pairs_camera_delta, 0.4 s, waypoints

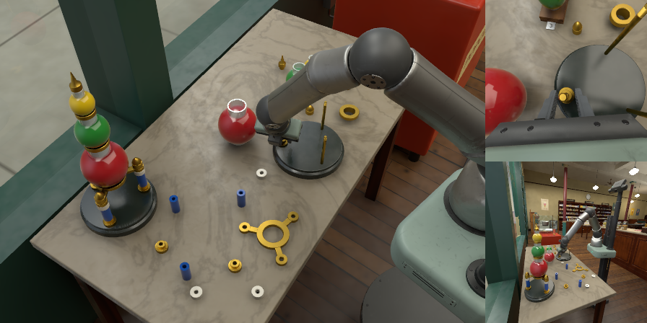R 107 -66 1388, 17 22 96, 95 22 -22, 33. Base. Camera 1085, -3 -64 -77

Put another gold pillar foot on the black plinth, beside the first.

position x=-3 y=-57 z=-69 rotation rx=-0.1 ry=+0.0 rz=+0.0 | base forward=+0 left=+0 turn_left=+0.0
